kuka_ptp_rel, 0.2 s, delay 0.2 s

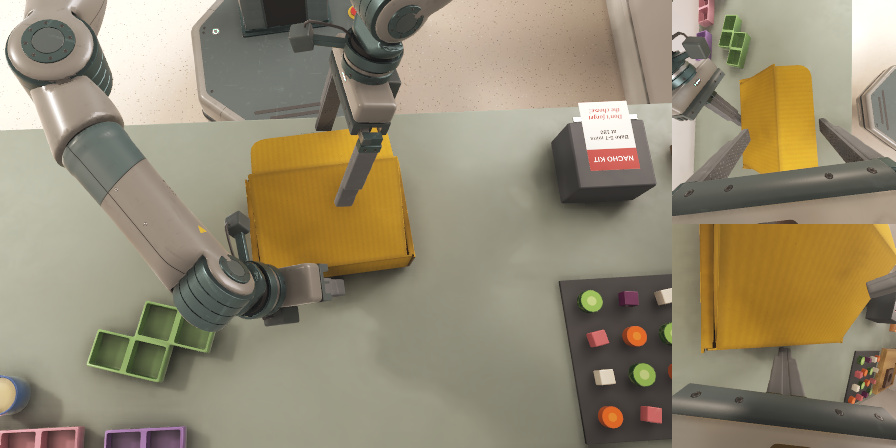R joints 94 12 -98 44 -52 75 31, 785 -2 42, -6 54 -84, 8 84 53, 0. L joints 126 24 -118 108 105 -50 -12, 618 23 133, 29 -28 -92, -96 -6 -29, 128. Torso joints 528. Base. Camera 922 -28 899, -26 5 -96, 16 99 1

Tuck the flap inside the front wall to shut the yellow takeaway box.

R: PTP_REL {A1 0.03, A2 0.07, A3 0.00, A4 0.16, A5 -0.02, A6 -0.06, A7 0.07}
L: PTP_REL {A1 -2.12, A2 -0.74, A3 0.66, A4 -3.81, A5 2.22, A6 -1.69, A7 -3.50}
